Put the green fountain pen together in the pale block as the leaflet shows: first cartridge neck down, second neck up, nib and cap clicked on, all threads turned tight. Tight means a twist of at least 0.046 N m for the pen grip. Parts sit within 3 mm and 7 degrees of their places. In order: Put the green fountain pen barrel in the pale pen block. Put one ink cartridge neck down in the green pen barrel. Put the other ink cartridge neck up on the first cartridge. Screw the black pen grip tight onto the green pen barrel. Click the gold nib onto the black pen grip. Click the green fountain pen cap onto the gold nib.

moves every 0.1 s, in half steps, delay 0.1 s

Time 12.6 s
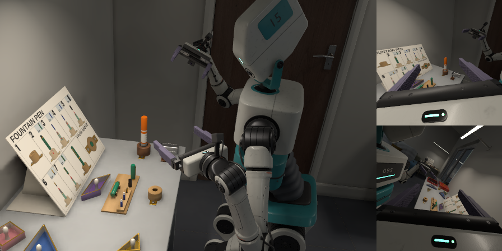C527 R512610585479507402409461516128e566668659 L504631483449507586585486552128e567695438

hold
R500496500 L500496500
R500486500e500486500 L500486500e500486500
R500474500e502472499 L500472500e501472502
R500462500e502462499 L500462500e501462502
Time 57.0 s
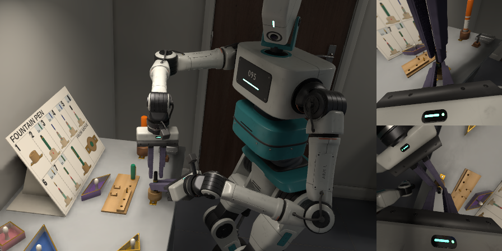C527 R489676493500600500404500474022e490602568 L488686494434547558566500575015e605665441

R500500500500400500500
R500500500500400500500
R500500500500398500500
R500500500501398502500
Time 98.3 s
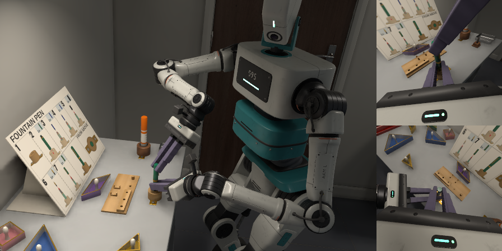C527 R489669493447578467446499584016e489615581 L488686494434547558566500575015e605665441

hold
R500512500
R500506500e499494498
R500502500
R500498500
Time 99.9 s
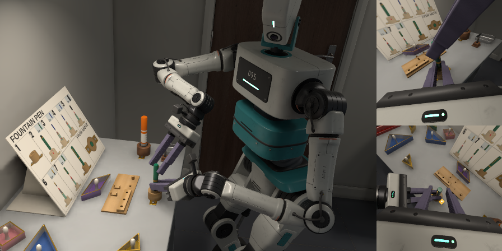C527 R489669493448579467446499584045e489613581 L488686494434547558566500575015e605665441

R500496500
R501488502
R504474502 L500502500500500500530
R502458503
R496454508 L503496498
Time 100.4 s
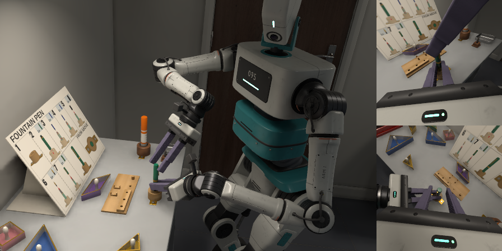C527 R489667493448579467446499584045e489612581 L488686494434547558566500575015e605665441

R483462514 L507490493
R468472525 L517476486
R454478532 L525460480
R445484536 L530452474
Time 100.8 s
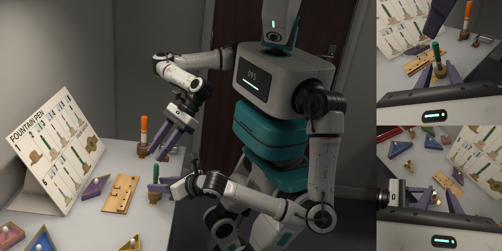C527 R486657496448579467446499584045e488608585 L489684493434547558566500575045e607664439

R446486535 L532448473
R456490528 L531448471
R472492520 L531450471
R485496510 L527458476
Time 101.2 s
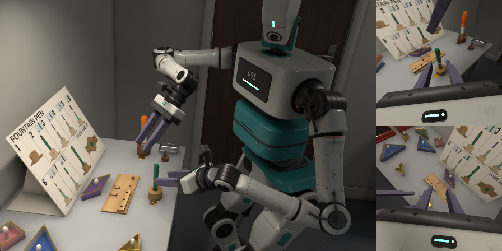C527 R475654503448579467446499584045e487606597 L496673487434547558566500575045e612659432

R493498505 L519470485
L511482492
hold
hold
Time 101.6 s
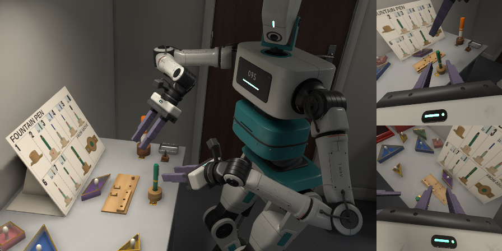C527 R472654505448579467446499584045e488605599 L501666483434547558566500575045e616656428

hold
hold
hold
hold
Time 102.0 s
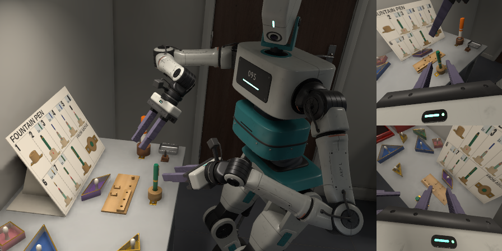C527 R472654505448579467446499584045e488605599 L501666483434547558566500575045e616655428

hold
hold
hold
hold
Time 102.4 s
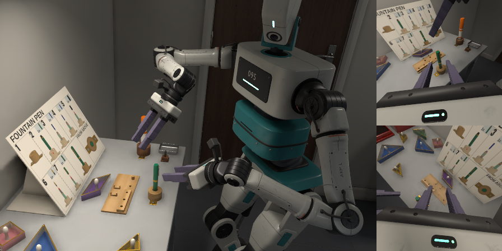C527 R473654505448579467446499584045e487605599 L501666483434547558566500575045e616655428

done
